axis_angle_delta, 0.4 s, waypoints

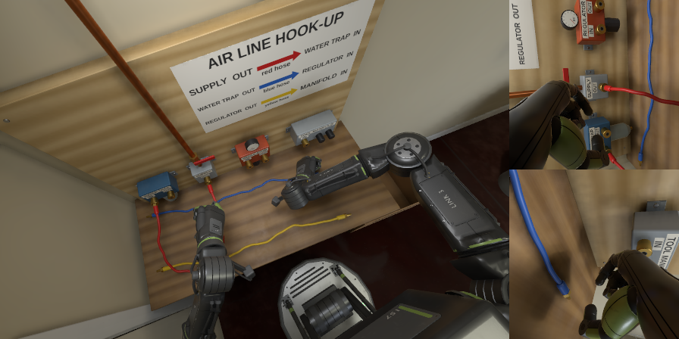R 500 -186 65, -18 -67 -72, 96 -29 3, 17, tips 17 24 106, 17 70 107, 7 43 74, -10 41 66, -21 39 60. L 507 232 217, 51 48 -71, -68 74 1, 17, tips 17 -24 106, 17 -70 107, 7 -43 75, -10 -40 66, -22 -39 59. Base. Camera 287 105 854, 40 -12 -91, -49 -86 -11

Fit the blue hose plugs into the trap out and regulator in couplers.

right position: 0.1 -0.2 -1.0; rotation: 0.72 0.69 0.09 0.1; gripper: 1.8; thumb: 0.0 -0.1 0.1; index: 0.0 0.0 0.1; middle: 0.0 0.0 0.0; ring: 0.0 0.0 0.0; little: 0.0 0.0 0.0
left position: -0.4 -0.6 0.0; rotation: -0.07 -0.23 0.97 1.3; index: 0.0 0.0 0.0; middle: 0.0 0.0 0.0; ring: 0.0 0.0 0.0; little: 0.1 0.0 0.0
base: 0.0 0.0 0.0
